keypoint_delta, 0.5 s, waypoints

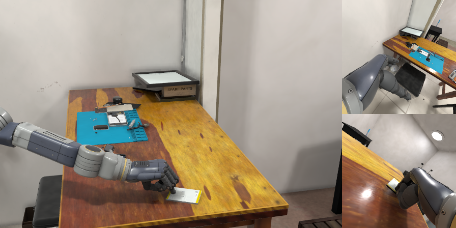R 4 569 943, 56 83 5, 82 -56 8, 0, tips 21 44 81, 17 49 125, 6 43 74, -10 40 67, -22 39 60. L -734 336 1431, 61 72 -34, -44 -5 -90, 96, tips 15 12 123, 21 -106 124, 4 -106 125, -13 -107 122, -28 -104 102. Camera 583, 0 35 94, 100 -1 0

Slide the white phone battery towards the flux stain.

R444501505496501518495501523t500500500i500498500m500500500r500500500l500500500 L500500500499500500499500500
